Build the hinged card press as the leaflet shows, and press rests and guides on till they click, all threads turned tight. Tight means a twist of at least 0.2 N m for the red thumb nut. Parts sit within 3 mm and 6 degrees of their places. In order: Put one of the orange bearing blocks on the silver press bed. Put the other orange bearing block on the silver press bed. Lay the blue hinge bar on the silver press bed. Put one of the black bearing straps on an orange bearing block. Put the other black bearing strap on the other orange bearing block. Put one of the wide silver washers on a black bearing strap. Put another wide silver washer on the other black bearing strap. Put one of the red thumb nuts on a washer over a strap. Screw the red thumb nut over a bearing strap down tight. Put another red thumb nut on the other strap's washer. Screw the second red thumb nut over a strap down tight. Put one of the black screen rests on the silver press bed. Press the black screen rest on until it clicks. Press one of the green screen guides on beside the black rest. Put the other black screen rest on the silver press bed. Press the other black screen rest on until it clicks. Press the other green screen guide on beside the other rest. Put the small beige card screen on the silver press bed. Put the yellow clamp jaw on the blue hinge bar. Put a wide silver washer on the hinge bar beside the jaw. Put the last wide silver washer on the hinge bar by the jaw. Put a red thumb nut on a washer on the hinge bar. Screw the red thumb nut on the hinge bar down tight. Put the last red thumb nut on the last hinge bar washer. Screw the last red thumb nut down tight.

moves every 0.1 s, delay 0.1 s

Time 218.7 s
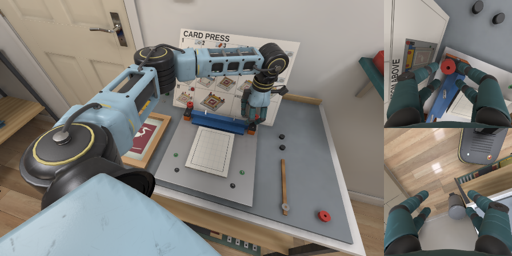C550 R608595221500600500423500564070t519457631i519543631m481543631r481457631e595551146 L553614359500600500518500402032t518524631i519476631m481477631r481523630e478557344 E547550

L507500490500423500500e509498498
L508500492500423500500e509500497
L510500494500422500500e512500497
L511499497500422500500e513502496
L512499500501422500500
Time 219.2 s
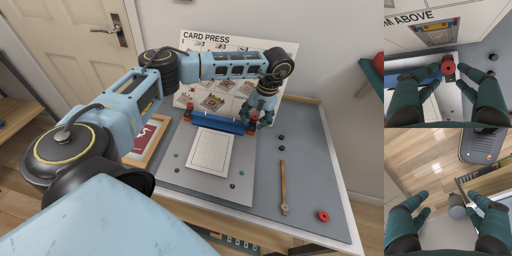C550 R608596221500600500423500564070t519457631i519543631m481543631r481457631e595551146 L556615356500600500594500467032t518524631i519476631m481476631r481524631e481558344 E547550

L511499502501422500500
L510500504501423500500
L509499507500423499500
L507499509500423499500
L505499510500422499500
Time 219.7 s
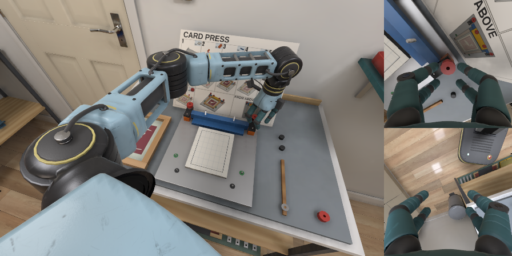C550 R608595221500600500423500564070t519457631i519543631m481543631r481457631e595551146 L561615357500600500575500566032t518524631i519476631m481476631r481524631e486559342 E547550

L502500511500422500500
L500500512500422500500
L498500512500423500500
L495499511501423500500
L493499510500423500500
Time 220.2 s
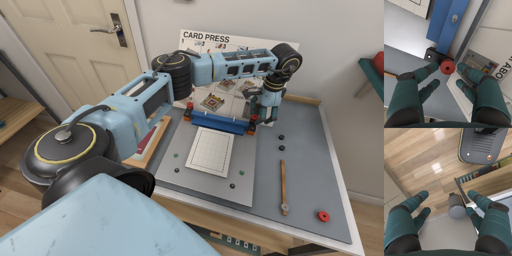C550 R608595221500600500423500564070t519457631i519543631m481543631r481457631e595551146 L562615362500600500470500595032t518524631i519476631m481476631r481524631e488560341 E547550

L490499509500422500500
L488500507500422500500
L488500505500426500500
L490500503500446500500
L494499501500469500500
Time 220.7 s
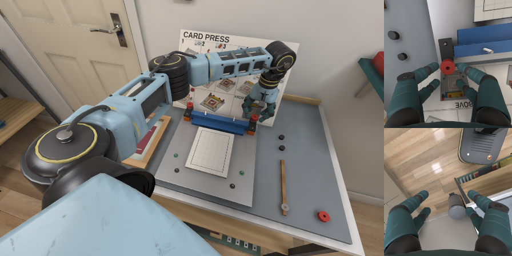C550 R608595221500600500423500564070t519457631i519543631m481543631r481457631e595551146 L559615365500600500405500531032t518524631i519476631m481476631r481524631e486561342 E547550

hold
hold
hold
hold
L500500499500503500500t500495500i500505500m500505500r500495500
